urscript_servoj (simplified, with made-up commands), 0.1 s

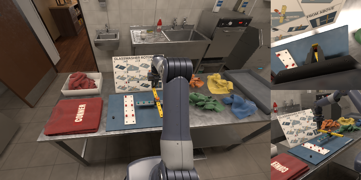R joints 6 54 55 0 71 -6, 642 -59 112, 0 0 -100, 0 -100 0, 13. Torso joints 528. Base. Head -6 45. Camera 22 146 706, 70 -7 -71, -10 -100 0
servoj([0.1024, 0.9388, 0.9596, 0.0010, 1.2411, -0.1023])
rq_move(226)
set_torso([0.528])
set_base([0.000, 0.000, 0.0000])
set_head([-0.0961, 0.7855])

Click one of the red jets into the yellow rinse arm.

servoj([0.1034, 0.9376, 0.9588, 0.0009, 1.2453, -0.1033])
rq_move(255)
set_base([0.000, 0.000, 0.0002])
